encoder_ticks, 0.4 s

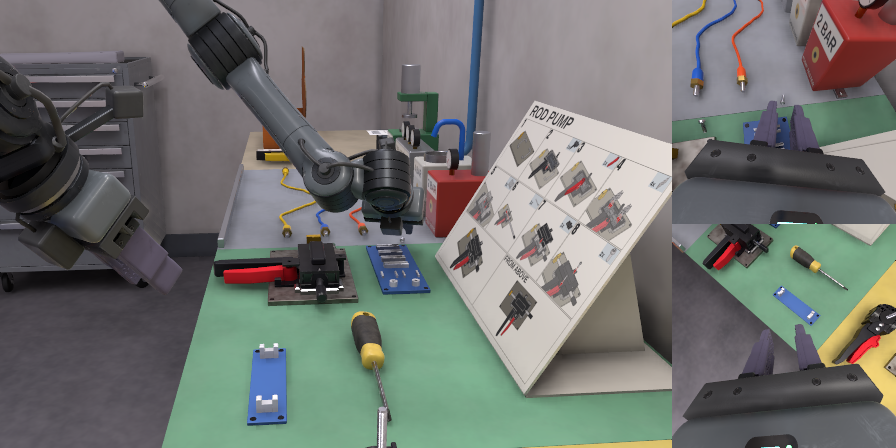R joints 40 99 -115 135 10 -6 -144, 204 -295 171, 42 49 -77, 76 -65 0, 32. L joints 36 -1 -82 39 52 -92 -97, 530 191 50, 26 77 -59, 95 -32 0, 22. Torso joints 508. Base. Camera 328 -848 388, 8 95 -31, 100 -9 0
2500,3172,736,3582,2164,1979,415,32,2462,2038,1116,2493,2645,1000,946,22,508,0,0,2048

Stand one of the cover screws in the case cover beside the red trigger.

2500,3172,737,3582,2163,1979,415,32,2448,2039,1198,2429,2569,1091,989,22,508,0,0,2048
